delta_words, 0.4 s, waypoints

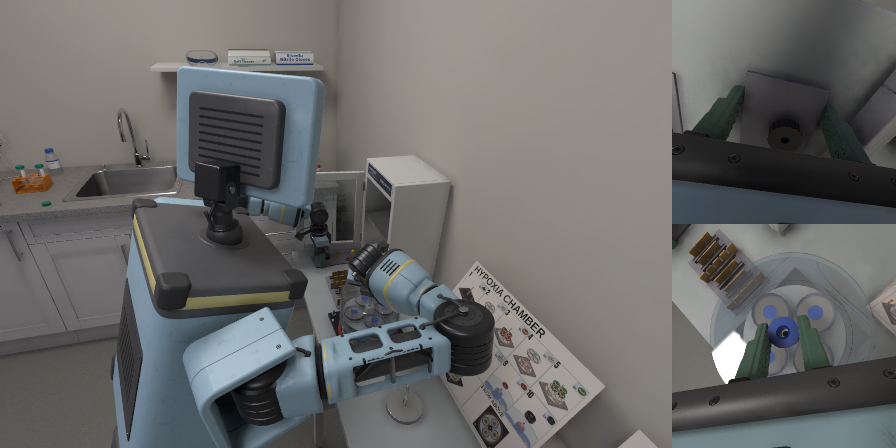R 118 674 831, 16 82 55, 95 2 -30, 29. L -48 837 1212, 2 100 -1, -29 1 96, 79. Base. Camera 850, 1 49 87, 100 -2 0

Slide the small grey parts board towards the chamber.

R down 7 near 1 tipaway 0 close 9 L right 0 tipaway 0 close 8
